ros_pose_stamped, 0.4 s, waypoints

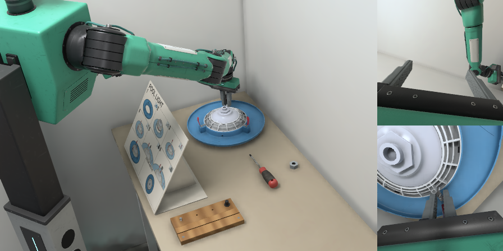R 714 -279 47, 0 0 -100, 4 100 0, 13. L 412 -59 407, 57 -78 27, 14 -23 -96, 110. Base. Camera -864 -1083 1202, 69 44 -58, 47 -88 -10
right_pose: {position: {x: 0.7136, y: -0.2793, z: 0.0471}, orientation: {x: 0.021, y: 1.000, z: 0.000, w: 0.001}}
right_gripper: {position: 0.0132}
left_pose: {position: {x: 0.4123, y: -0.0588, z: 0.4068}, orientation: {x: -0.195, y: 0.574, z: -0.758, w: 0.240}}
left_gripper: {position: 0.1100}
base: {forward: 0.0000, left: 0.0000, turn_left: 0.000}

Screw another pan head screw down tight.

right_pose: {position: {x: 0.7148, y: -0.2828, z: 0.0480}, orientation: {x: -0.375, y: 0.927, z: 0.002, w: 0.000}}
left_pose: {position: {x: 0.4124, y: -0.0589, z: 0.4068}, orientation: {x: -0.195, y: 0.574, z: -0.758, w: 0.240}}
base: {forward: -0.0001, left: 0.0000, turn_left: 0.000}
